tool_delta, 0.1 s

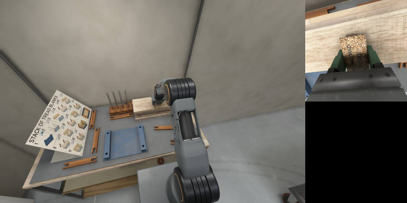R 35 662 643, -8 93 37, 98 0 21, 55. Base. Head -12 46. Camera 817, 0 72 70, 100 0 0

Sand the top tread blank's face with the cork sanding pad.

R499554506500500500490 B500500500 E500500
